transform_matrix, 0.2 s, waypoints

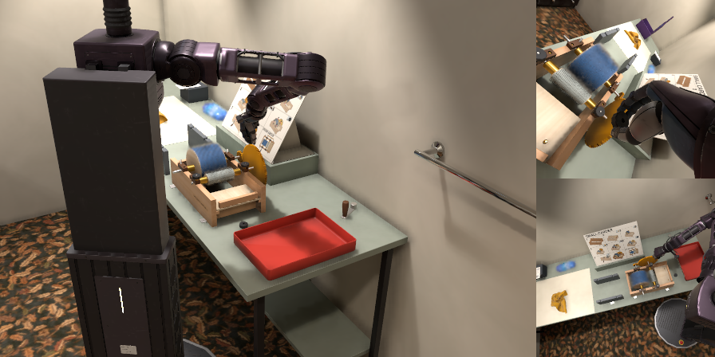R 360 -294 243, 10 -15 -98, 82 57 0, 20, tips 13 20 105, 20 54 106, 5 53 106, -9 35 47, -18 34 43. Base. Camera -1276 -477 963, 88 7 -47, 8 -100 1
matrix: -0.562 0.821 0.096 0.360 0.808 0.570 -0.146 -0.294 -0.174 -0.005 -0.985 0.243; gripper: 0.020; thumb: 0.013 0.020 0.105; index: 0.020 0.054 0.106; middle: 0.005 0.053 0.106; ring: -0.009 0.035 0.047; little: -0.018 0.034 0.043
base: 0.000 0.000 0.000

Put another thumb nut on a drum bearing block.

matrix: -0.547 0.832 0.095 0.492 0.819 0.555 -0.146 -0.196 -0.174 -0.002 -0.985 0.202; gripper: 0.006; thumb: 0.014 0.036 0.101; index: 0.018 0.045 0.103; middle: 0.005 0.045 0.102; ring: -0.009 0.036 0.046; little: -0.018 0.035 0.043
base: 0.000 0.000 0.001
